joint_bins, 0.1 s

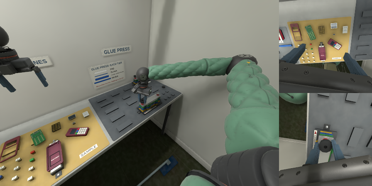R joints 103 59 -107 126 92 -82 -64, 616 -252 105, 0 0 -100, 76 65 0, 34. L joints 109 59 -89 113 106 -101 56, 677 300 322, 0 0 -100, 0 -100 0, 110. Torso joints 579. Base. Camera 143 -33 551, 75 -31 -59, -38 -92 0

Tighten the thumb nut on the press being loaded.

128 128 128 128 128 128 170 65 128 128 128 128 128 128 128 255 127 128 128 128
